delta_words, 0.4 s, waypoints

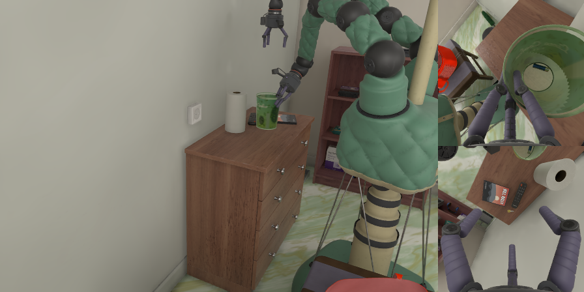R 263 232 1802, 0 100 0, -73 0 -69, 102. L 270 453 1584, -54 71 -45, -66 -3 75, 10. Camera 627, 1 39 92, 100 -3 0

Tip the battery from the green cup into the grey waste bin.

R right 0 tipaway 0 L left 8 up 20 near 67 tipaway 1 cw 6 tipright 1 close 10
